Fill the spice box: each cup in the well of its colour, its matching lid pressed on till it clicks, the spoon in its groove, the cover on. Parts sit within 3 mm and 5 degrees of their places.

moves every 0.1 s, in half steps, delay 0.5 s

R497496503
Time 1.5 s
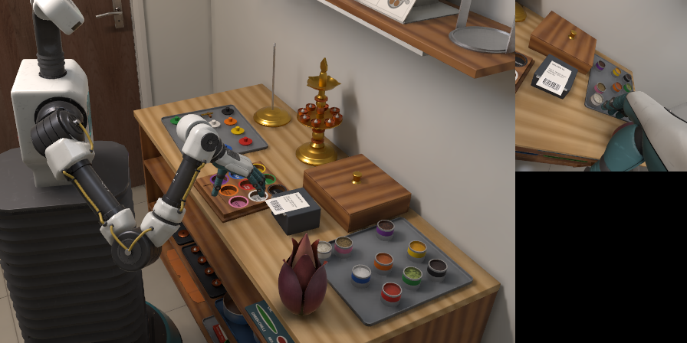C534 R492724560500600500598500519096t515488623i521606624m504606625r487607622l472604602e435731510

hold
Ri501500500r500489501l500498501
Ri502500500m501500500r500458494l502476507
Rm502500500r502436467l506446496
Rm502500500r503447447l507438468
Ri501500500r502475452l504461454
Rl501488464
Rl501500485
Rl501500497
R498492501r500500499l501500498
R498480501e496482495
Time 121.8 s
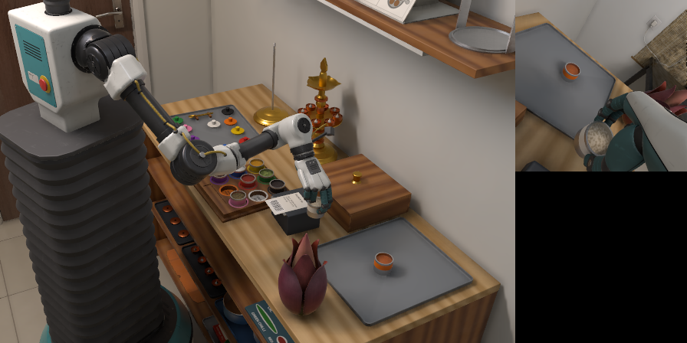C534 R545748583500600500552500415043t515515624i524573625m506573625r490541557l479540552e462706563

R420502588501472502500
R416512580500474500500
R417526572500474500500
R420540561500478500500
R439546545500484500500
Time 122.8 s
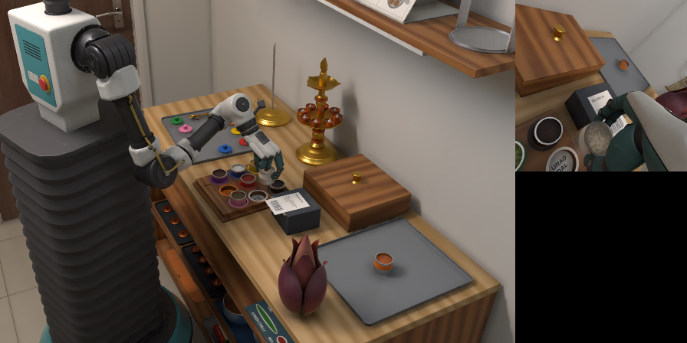C534 R510754625500600500584499445043t515515624i524573625m506573625r490542556l478541551e428729590

hold
hold
hold
R500514500
R500532500
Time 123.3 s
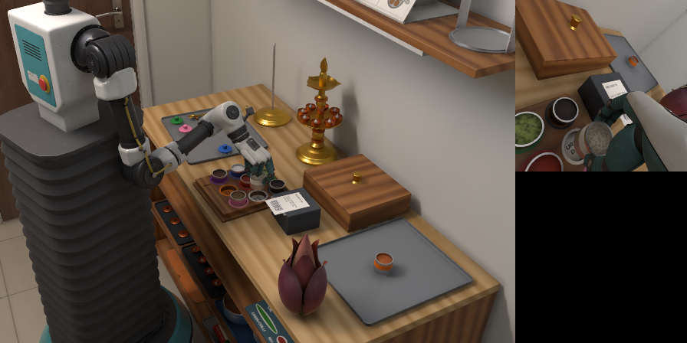C534 R507759627500600500585500448043t515515624i524573625m506573625r490542556l478541551e425729591

R498548501
R498550501
R498544501
R498532501t500523496m501488497r500501500
R498516501
hold
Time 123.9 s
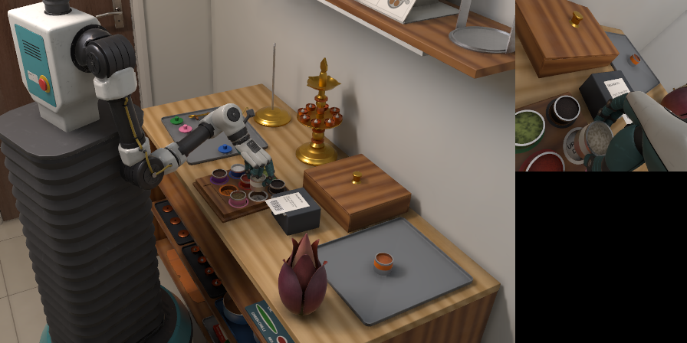C534 R507764627500600500585500448043t515515624i524573625m506573625r490542556l478541551e424729590

R498498501
hold
hold
Rt503524496
Rt502518497i499491498m499491497
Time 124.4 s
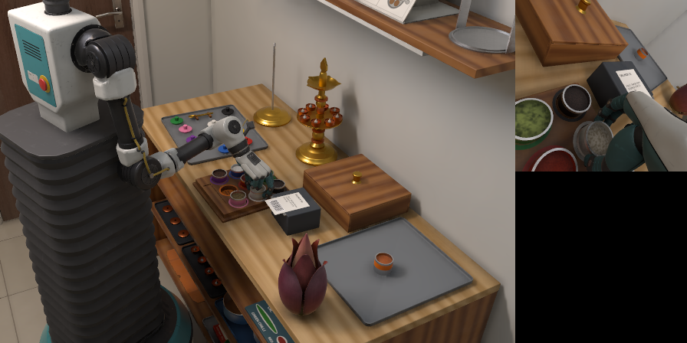C534 R507773627500600500585500448043t515515624i524573625m507573626r490543556l478541551e423729590

R498498501t501506499i499497499m500497499
Rt499499500i500501500m500501500
Rt499497500i500503500m500503500
R498492501t500495500i500505500m500505500
R497476500t500491500i500513500m500514500r500498503l500500503
R499456498t501494500i500511500m500511500r500497504l500499503
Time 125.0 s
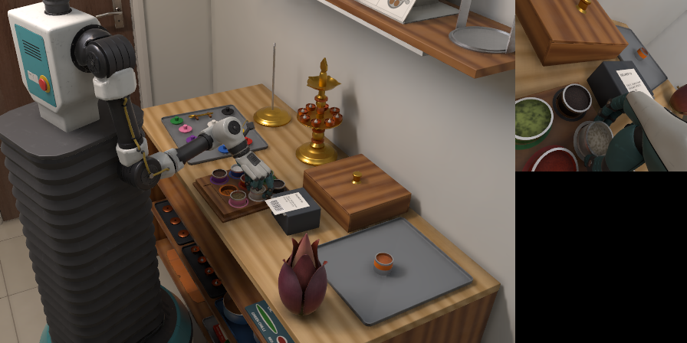C534 R507773627500600500585500448044t515514624i524573625m507573626r490543556l478541551e423729590

R503436497t500498500i500507500m499507500r500498507l501498506
R512420495499498498500t500502500l500499504
R532410485499494498500t500502500r500500504l500500503
R554412474500490500500r500500502l500500502
R578432462500486500500r500500502
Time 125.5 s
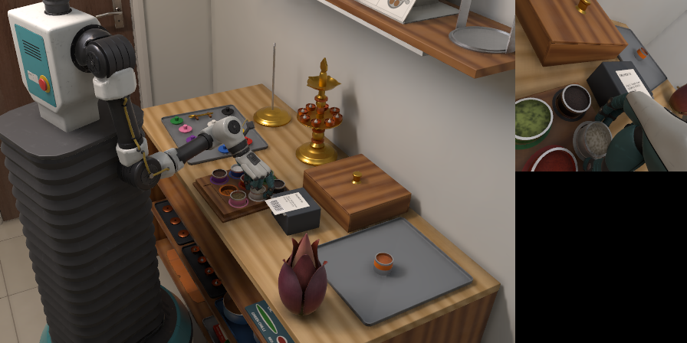C534 R507770627500600500585500448061t514507624i524582625m507583626r490542558l478541552e423729590

R591458453500482500500r500500502
R600478448500482500500l500500501
R603488448500482500500
R601496449500482500500
R603496451499480498500
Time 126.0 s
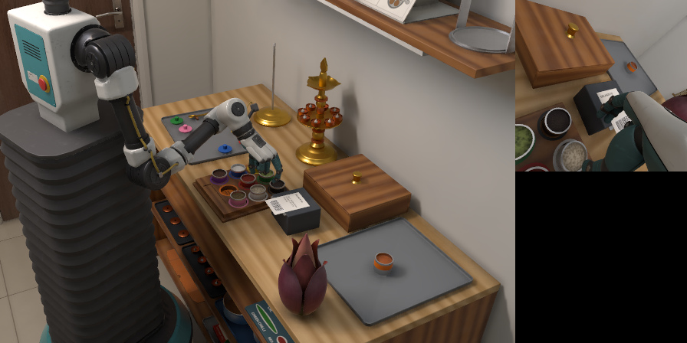C534 R515751623500600500588500452064t515507624i524586625m506586626r490540564l478540558e437726583

R603496451500480497500l501499501
R601496449502482499500
R599496449502482499500
R591498453499482498500
R569498464499486498500
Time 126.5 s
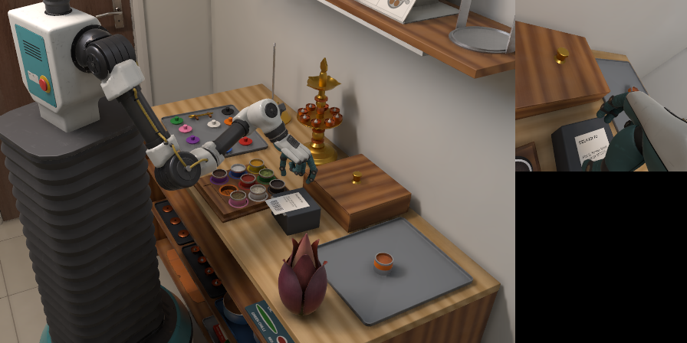C534 R540748611499600500594501467064t515507624i524586625m506586626r490540566l478540559e457712567

R544498478500492497500
R521498490500496497500
R506498498
hold
hold
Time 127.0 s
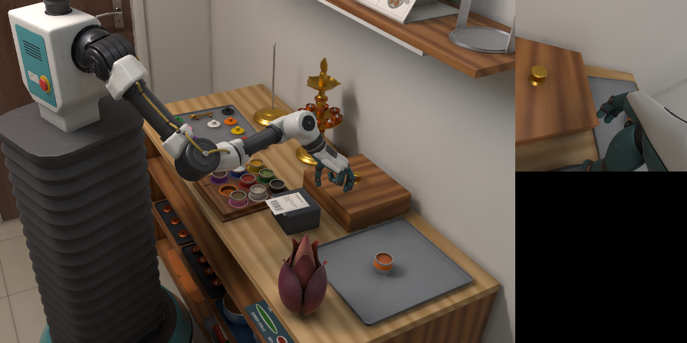C534 R565748599499600500598501482064t515507624i524586625m506586626r490540566l479539560e468702568

hold
hold
hold
R496498501
hold
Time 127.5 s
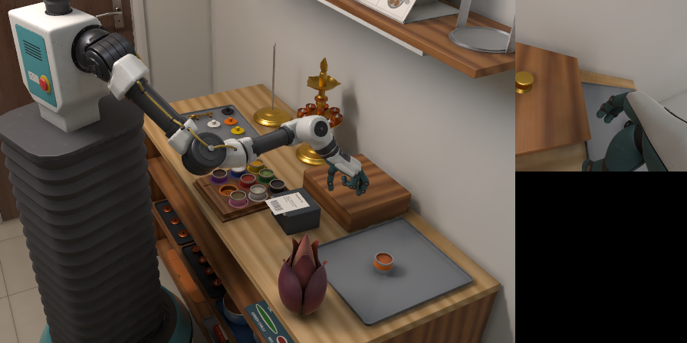C534 R569748597500600500599500484064t515507624i524586625m506586626r490540566l479539560e470701569

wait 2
B499499500
B498494500
B496488500
B494481499
B491475499
B489470499
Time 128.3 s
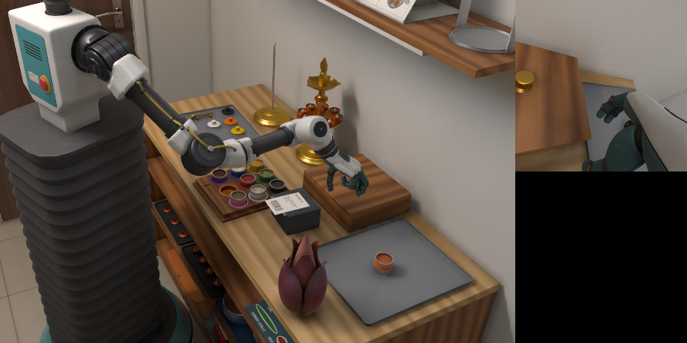C534 R569748597500600500599500484064t515507624i524586625m506586626r490540566l479539560e469702569

B488466499
B487463499
B487462499
B486461499
B486461498
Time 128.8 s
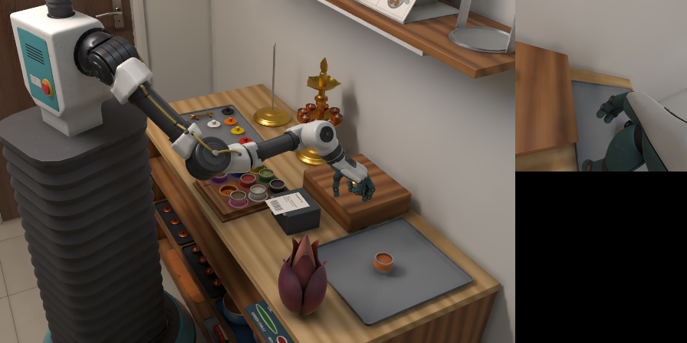C534 R575748587500600500599500484064t515507624i524586625m506586626r490540566l479539560e475702559

B486462498
B488465499
B489469499
B490473499
B492479499
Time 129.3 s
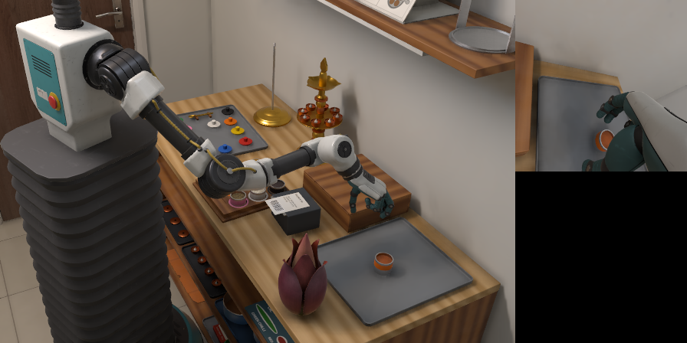C534 R584748567500600500599500484064t515507624i524586625m506586626r490540566l479539560e484702540

B495485500
B497491500
hold
hold
hold
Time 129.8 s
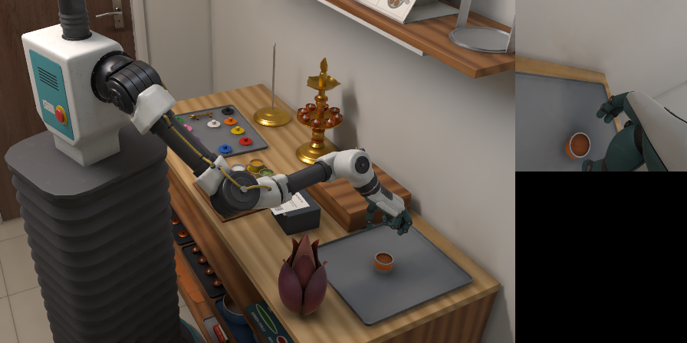C534 R592748552500600500599500483064t515507624i524586625m506586626r490540566l479539560e492702525

hold
hold
R497512500
R497530503
R495550504
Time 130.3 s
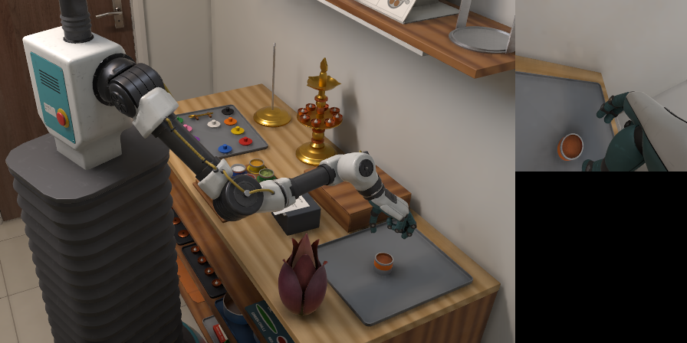C534 R593748550500600500599500483064t515507624i524586625m506586626r490540566l479539560e493702523

R497562503
R498570501
R498570501
R498562501
R498550501
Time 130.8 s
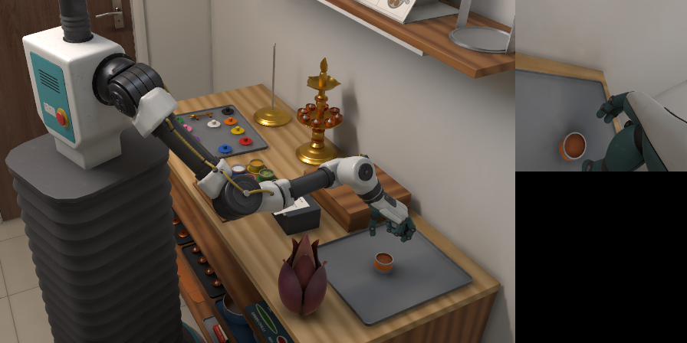C534 R593754550500600500599500483064t515507624i524586625m506586626r490540566l479539560e492704525

R497538500
R497528500
R497512500
hold
hold
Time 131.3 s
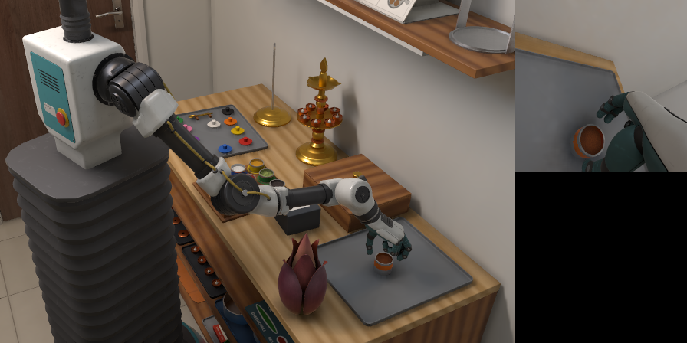C534 R593770550500600500599500483064t515507624i524586625m506586626r490540566l479539560e491707534

R497496500
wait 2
Rt500505500i500495500m500495500
hold
Rt500505500i500495500m500495500
Rt500504500i500495500m500495500
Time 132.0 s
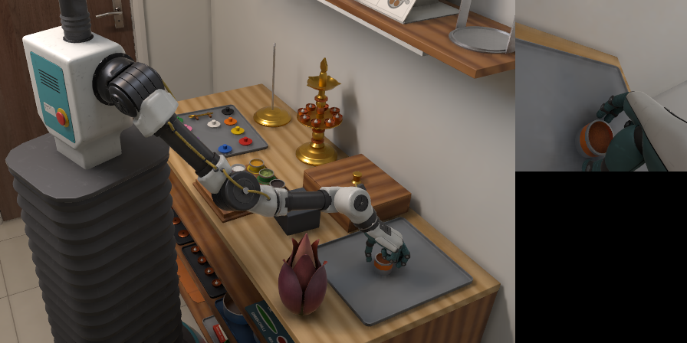C534 R593774550500600500599500483064t515507624i524586625m506586626r490540566l479539560e491708537

Rt500504500i500495500m500494500
Rt500504500i500495500m500494500
Rt500504500i500495500m500494500
Rt500504500i500495500m500499500
Rt500503500i500499500m500498499
Rt501512498i499496499m500494498r500500498l500501498
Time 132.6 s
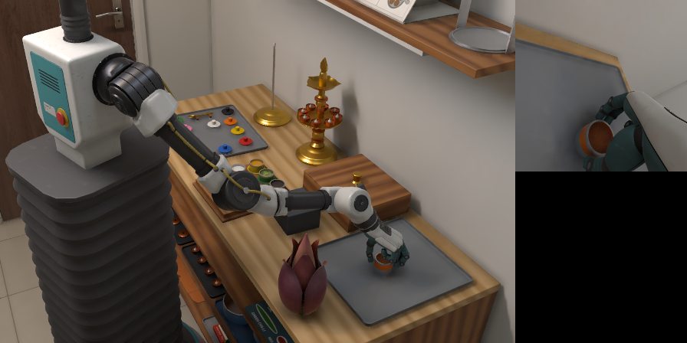C534 R593774550500600500599500483051t515513624i524579625m506580626r490540566l479539560e491708537

Rt502520496i499492498m500490497r500500497l501500497
Rt502522496i499490498m500489497
R496486501t501522496i499488498m500487497r500500497l501500497
R496466501r500500497
R496444501l500500498
R496428501r500500497l500500498
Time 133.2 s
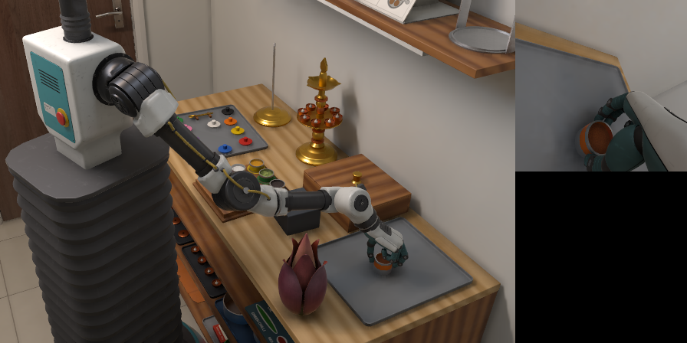C534 R593774550500600500599500483044t515516624i524575625m506575625r490540565l479539559e491708537

R489416502500496500500
R474400507500490500500t501523495r500501497l500501498
R451406513500482500500
R423430521500474500500
R415462524500472503500r499501498l500501499
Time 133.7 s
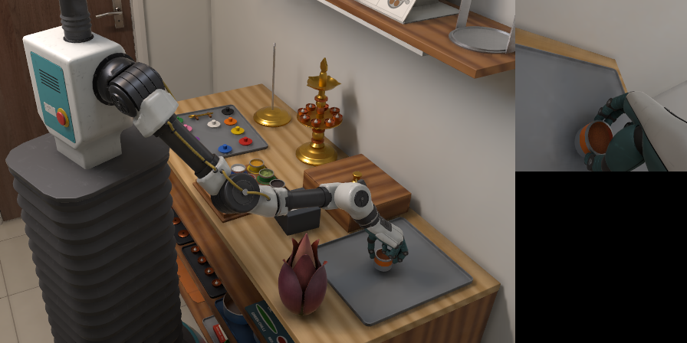C534 R593768550500600500599500483043t515517624i524574625m506574626r490540561l479539555e491707532

R429482522500476503500
R456494514501484502500
R481498509501492502500r500501499l500501499
R495498504
hold
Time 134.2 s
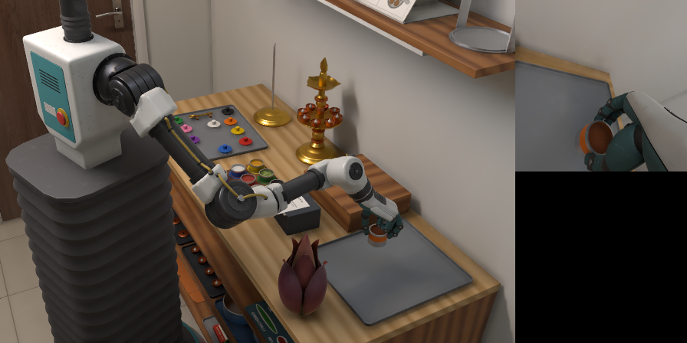C534 R582749553501600500600499497043t515517624i524574625m506574626r490541558l479540553e487699509

hold
hold
B501504499
B502510497
B503518494
